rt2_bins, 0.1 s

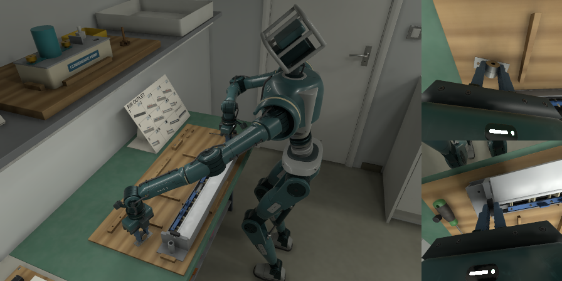R 298 65 913, 0 0 -100, 0 100 0, 11. L 442 666 848, 0 0 -100, -27 -96 0, 27. Base. Camera -116 1262 1828, 32 -75 -58, -93 -37 -3

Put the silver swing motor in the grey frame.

0 128 128 128 129 128 128 195 128 128 128 128 128 128 255 128 128 128
